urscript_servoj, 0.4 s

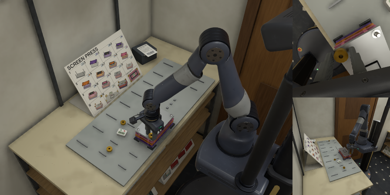R joints -30 32 106 0 42 -46, 378 187 103, 0 0 -100, 97 -24 0, 33. Torso joints 556. Base. Camera -94 852 1153, 42 -57 -71, -80 -60 -1
servoj([-0.5311, 0.5508, 1.8584, 0.0026, 0.7298, -0.8021])
rq_move(178)
set_torso([0.556])
set_base([0.000, 0.000, 0.0000])

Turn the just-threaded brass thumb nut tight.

servoj([-0.5299, 0.5521, 1.8559, 0.0028, 0.7345, -1.6318])
